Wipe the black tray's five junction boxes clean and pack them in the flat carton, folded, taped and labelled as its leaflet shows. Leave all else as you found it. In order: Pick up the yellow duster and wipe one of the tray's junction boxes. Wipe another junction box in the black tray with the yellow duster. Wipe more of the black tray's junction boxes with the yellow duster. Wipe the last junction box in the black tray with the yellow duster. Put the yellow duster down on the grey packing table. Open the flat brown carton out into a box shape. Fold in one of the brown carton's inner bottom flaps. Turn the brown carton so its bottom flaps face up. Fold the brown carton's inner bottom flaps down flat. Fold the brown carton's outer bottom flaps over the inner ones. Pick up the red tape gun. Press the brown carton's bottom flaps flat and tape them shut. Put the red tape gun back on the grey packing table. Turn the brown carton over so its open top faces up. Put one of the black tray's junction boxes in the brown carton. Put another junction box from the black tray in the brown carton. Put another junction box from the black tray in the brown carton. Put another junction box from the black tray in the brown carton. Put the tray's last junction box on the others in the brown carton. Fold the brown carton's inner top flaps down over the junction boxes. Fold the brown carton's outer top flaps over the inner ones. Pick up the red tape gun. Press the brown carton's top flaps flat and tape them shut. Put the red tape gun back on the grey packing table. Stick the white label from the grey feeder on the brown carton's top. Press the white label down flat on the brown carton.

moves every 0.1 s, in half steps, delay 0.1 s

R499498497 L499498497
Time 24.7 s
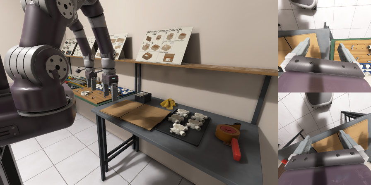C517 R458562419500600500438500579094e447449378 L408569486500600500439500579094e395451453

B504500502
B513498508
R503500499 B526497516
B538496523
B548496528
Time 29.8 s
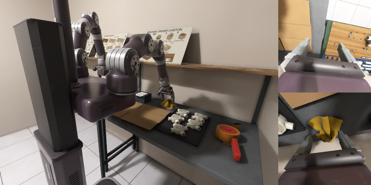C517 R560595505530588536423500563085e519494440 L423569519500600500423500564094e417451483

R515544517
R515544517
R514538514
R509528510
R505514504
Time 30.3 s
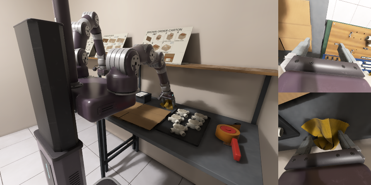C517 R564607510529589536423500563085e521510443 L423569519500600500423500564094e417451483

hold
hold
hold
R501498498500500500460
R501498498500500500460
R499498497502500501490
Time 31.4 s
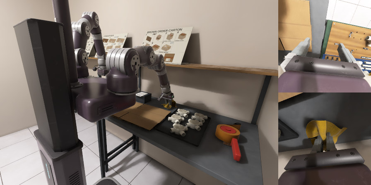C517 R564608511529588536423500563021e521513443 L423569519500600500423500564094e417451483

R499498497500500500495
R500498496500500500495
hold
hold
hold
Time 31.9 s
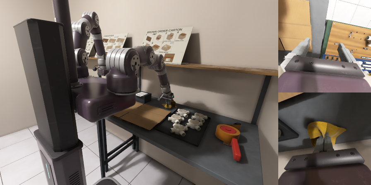C517 R564608511530588536423500563007e521513443 L423569519500600500423500564094e417451483

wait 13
R501456498
R500418496
R499410474497500503500
R499428446490500509500
R500456421484500513500
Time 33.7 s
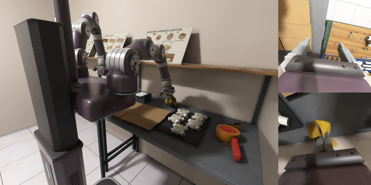C517 R564593507528589535422500563007e521500441 L423569519500600500423500564094e417451483

R501484404481500516500
R500498395478500517500
R499498392478500517500
R499498392479500516500
R499498392481502516500
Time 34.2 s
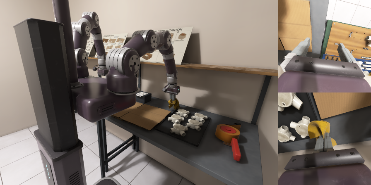C517 R564590482516597519422500563007e526484434 L423569519500600500423500564094e417451483

R499498392480502518500
R497498392478500517500
R499500392478500517500
R498506399479500516500
R498526426485500511500
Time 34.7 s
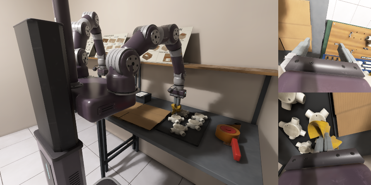C517 R564590454501600502423500563007e533478424 L423569519500600500423500564094e417451483

R499542459491500507500
R498532482
hold
hold
hold
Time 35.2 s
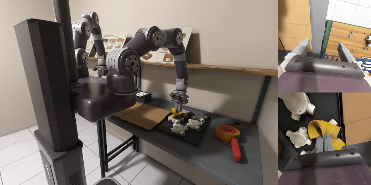C517 R564597447497600496423500563007e537482422 L423569519500600500423500564094e417451483

hold
hold
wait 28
R499500497
R499504497
R499508497
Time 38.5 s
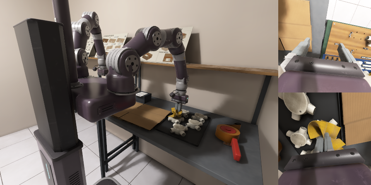C517 R564597446497600496423500563007e537482422 L423569519500600500423500564094e417451483

R500510500
R500510500
R501510498
R499510497
R499508497
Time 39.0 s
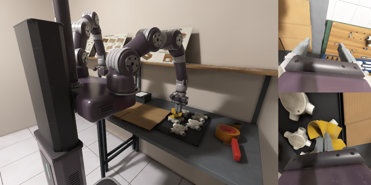C517 R564600447497600496423500563007e537485423 L423569519500600500423500564094e417451483

R499508497
R499510497
R499512497
R499498497
hold
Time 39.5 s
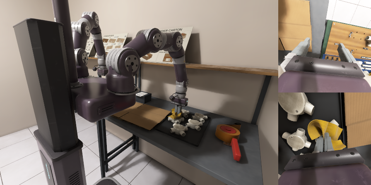C517 R564602447497600496423500563007e538487423 L423569519500600500423500564094e417451483

hold
hold
hold
hold
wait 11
R510502506
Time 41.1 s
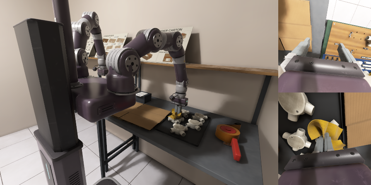C517 R564601446497600496423500563007e538486423 L423569519500600500423500564094e417451483

R518504513
R505504519
R486502520
R470502510
R462502494
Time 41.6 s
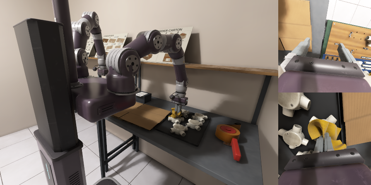C517 R564602451497600496423500563007e537488425 L423569519500600500423500564094e417451483

R466502472
R480502456
R507502453
R530502462
R544504485
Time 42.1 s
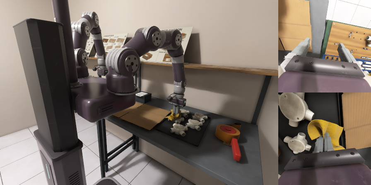C517 R561602443497600496423500563007e536484423 L423569519500600500423500564094e417451483

R546502509
R533502532
R513502544
R485502544
R464502533
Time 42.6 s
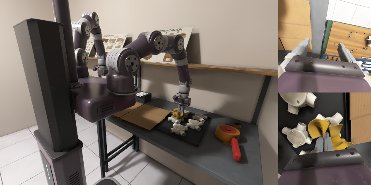C517 R569602449496600496423500563007e539489423 L423569519500600500423500564094e417451483

R451502509
R450502485
R465502463
R483502450
R510502450
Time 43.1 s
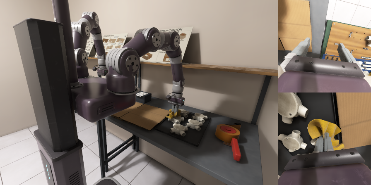C517 R559602448497600496423500563007e535486425 L423569519500600500423500564094e417451483

R532502461
R544502485
R544502508
R533502532
R513502546
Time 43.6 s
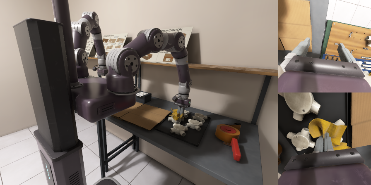C517 R568602444496600496423500563007e540487421 L423569519500600500423500564094e417451483

R485500544
R464500531
R457500507
R457500484
R472500466
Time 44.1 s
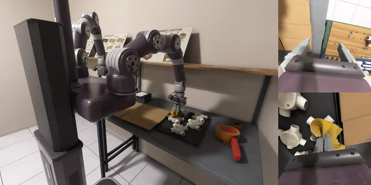C517 R562602451497600496423500563007e536489426 L423569519500600500423500564094e417451483

R492500460
R512500468
R523500479
R517500489
R506500496
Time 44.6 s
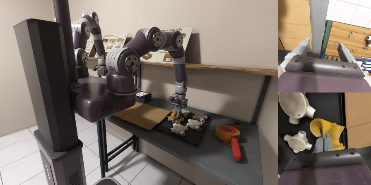C517 R563602444497600496423500563007e537486422 L423569519500600500423500564094e417451483

hold
hold
hold
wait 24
R501454498
R500410496
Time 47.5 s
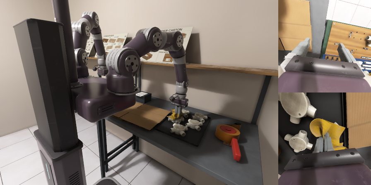C517 R563601444496600496423500563007e538486422 L423569519500600500423500564094e417451483

R496396477497500501500
R492410454
R491444424494500504500
R487480399493502508500
R487510394493502508500
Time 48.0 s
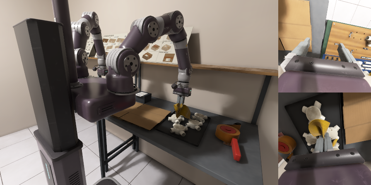C517 R562581432495600494423500563007e533467413 L423569519500600500423500564094e417451483

R489528406493500506500
R491550439494500504500
R495570474
R497580492
R496576499
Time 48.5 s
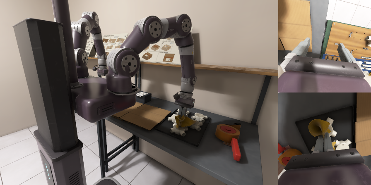C517 R560594416491599490423500564007e540472407 L423569519500600500423500564094e417451483

R488550504
R481522505
R479508492
R486508475
R502506467
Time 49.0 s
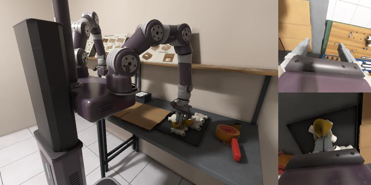C517 R557602416492599490423500564007e542480410 L423569519500600500423500564094e417451483

R521506467
R538508485
R543508506
R530506529
R509506542
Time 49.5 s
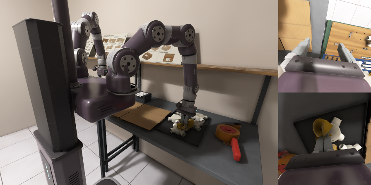C517 R564602413491599490423500564007e545482406 L423569519500600500423500564094e417452484

R484506541
R463506531
R448506506
R450506481
R465506459
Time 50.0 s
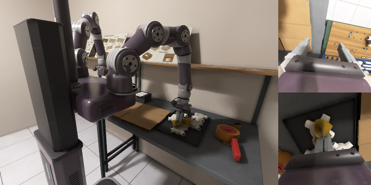C517 R558602421492599490423501564007e541481412 L423569519500600500423500564094e417451483

R486506447
R513506449
R534506462
R544506487
R544506513
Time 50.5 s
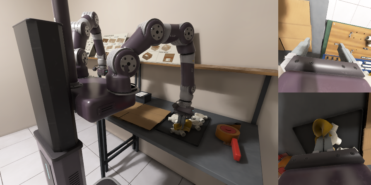C517 R560602411491599490423500564007e544480406 L423569519500600500423500564094e417451484

R530506533
R511506545
R484506543
R463506531
R449506504
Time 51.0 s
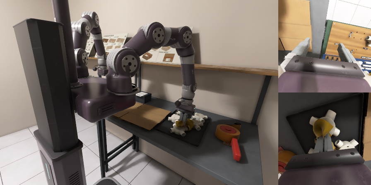C517 R563602421492599489423500564007e544483410 L423569519500600500423500564094e417452484

R450506481
R465506459
R486506447
R512506453
R533506470
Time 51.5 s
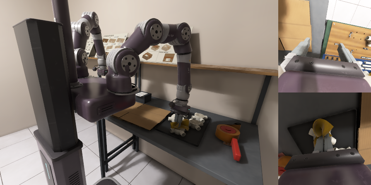C517 R556602414492599490423500564007e541480409 L423569519500600500423500564094e417451484

R539506494
R534506513
R519506524
R503506527
R497506518
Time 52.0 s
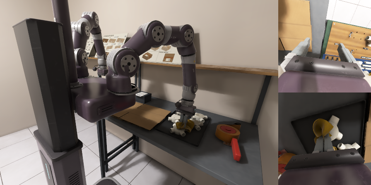C517 R563602416491599490423500564007e544482407 L423569519500600500423500564094e417452484

hold
hold
hold
hold
R495466496
R497424497
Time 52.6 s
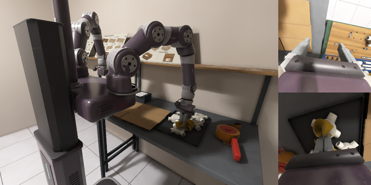C517 R563602418492599490423500564007e544482409 L423569519500600500423500564094e417451484

R506404502
R516410508500500500500
R545436524503500499500
R572468536505500498500
R586488544506500496500
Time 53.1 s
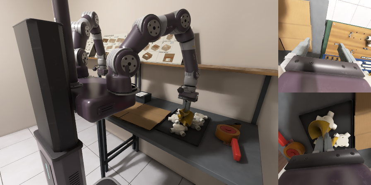C517 R567582420493599491423500564007e538468406 L423569519500600500423500564094e417451483

R588500544507500494500
R576518538507500494500
R558538529
R532556517503500497500
R511568504
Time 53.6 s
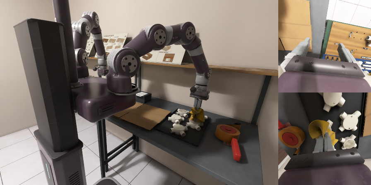C517 R588585431495600495423500564007e546481409 L423569519500600500423500564094e417451483

R500572500
R496568499
R487546499
R479520498
R482510487
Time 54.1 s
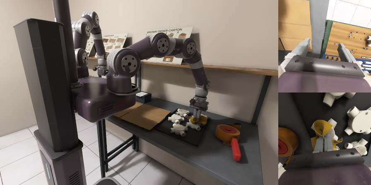C517 R589602432496600496423500564007e549494411 L423569519500600500423500564094e417451483

R493508474500500500500
R513508473
R529508481
R536508501
R533508521
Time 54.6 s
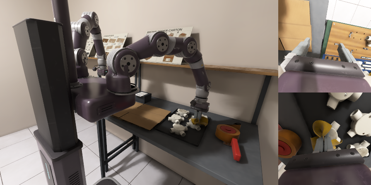C517 R590602428497600496423500564007e550494409 L423569519500600500423500564094e417451484

R512508537
R488506543
R464506531
R448506512
R448506484
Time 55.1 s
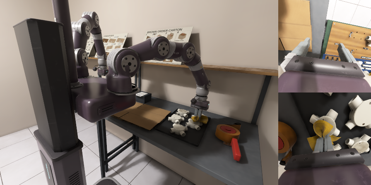C517 R592602436497600496423501564007e549498413 L423569519500600500423500564094e417451484

R459506463
R483506450
R507506449
R530506462
R543506482
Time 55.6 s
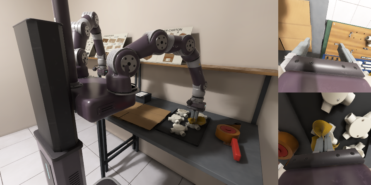C517 R586602429498600496423501564007e549491410 L423569519500600500423500564094e417451483

R544506508
R533506530
R511506543
R487506544
R463506531
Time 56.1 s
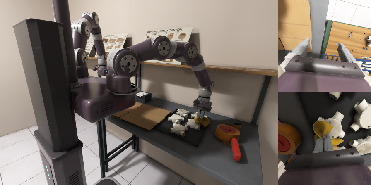C517 R595602432497600496423500564007e551499410 L423569519500600500423500564094e417451483

R448506512
R450506485
R459506463
R483506450
R507506449
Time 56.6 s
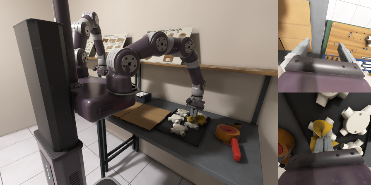C517 R585602434498600496423501564007e547492412 L423569519500600500423500564094e417451483

R528506466
R539506487
R535506509
R522508526
R505506532
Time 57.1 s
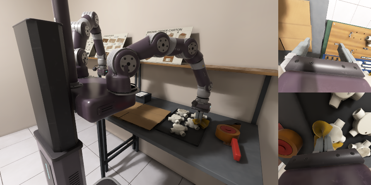C517 R592602428497600496423500564007e551495408 L423569519500600500423500564094e417451484

R487506527
R486506514
R490506503
hold
hold
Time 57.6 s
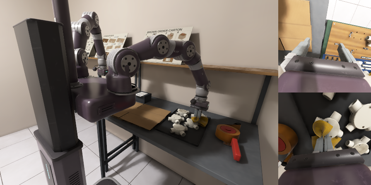C517 R592602434497600496423501564007e550497412 L423569519500600500423500564094e417451483

R496462499
R499420504502500501500
R520414527512500492500
R538436551519500484500
R553464568525500480500
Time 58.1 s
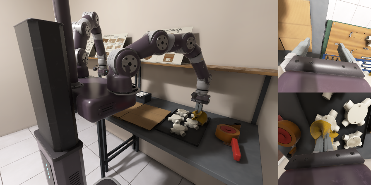C517 R593590437500600499423500564007e548488411 L423569519500600500423500564094e417451483

R557492573528500478500
R549526562524500481500
R536550546518500486500
R517568524512500492500
R503572503
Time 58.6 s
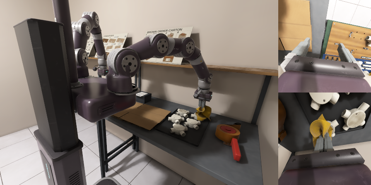C517 R606591453516597519423500564007e549495413 L423569519500600500423500564094e417451483

R499550487501500496500
R500522478
R506512483
R519512496
R522512515
